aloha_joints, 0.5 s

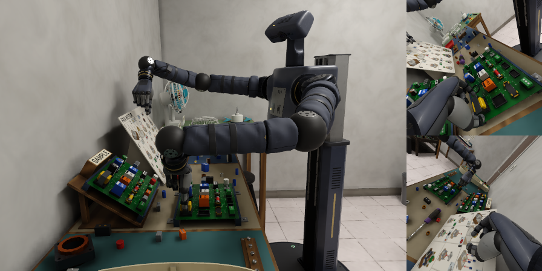R joints 95 24 -75 55 111 -82 -47, 646 -101 262, 0 0 -100, 18 98 0, 8, tips 15 31 124, 15 63 126, 7 44 74, -10 40 66, -21 39 59. L joints 69 55 -68 65 114 -90 -91, 542 356 63, 0 0 -100, 16 99 0, 30, tips 15 -16 125, 15 -77 125, 7 -44 72, -10 -41 63, -22 -39 56. Torso joints 634. Base. Camera 594 1064 401, -15 -97 -21, -99 16 -3
[1.205, 0.954, -1.190, 1.142, 1.994, -1.569, -1.590, 0.31, 0.015, -0.016, 0.125, 0.015, -0.077, 0.125, 0.007, -0.044, 0.072, -0.010, -0.041, 0.063, -0.022, -0.039, 0.056, 1.664, 0.419, -1.302, 0.960, 1.942, -1.432, -0.817, 0.08, 0.015, 0.031, 0.124, 0.015, 0.063, 0.126, 0.007, 0.044, 0.074, -0.010, 0.040, 0.066, -0.021, 0.039, 0.059, 0.634, 0.000, 0.000, 0.000]

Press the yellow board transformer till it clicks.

[1.227, 0.962, -1.178, 1.160, 1.996, -1.593, -1.562, 0.31, 0.015, -0.016, 0.125, 0.015, -0.078, 0.125, 0.007, -0.043, 0.074, -0.010, -0.041, 0.066, -0.021, -0.039, 0.059, 1.664, 0.419, -1.302, 0.959, 1.942, -1.433, -0.817, 0.08, 0.015, 0.031, 0.124, 0.015, 0.063, 0.126, 0.006, 0.044, 0.074, -0.010, 0.040, 0.066, -0.021, 0.039, 0.060, 0.634, 0.000, 0.000, 0.000]
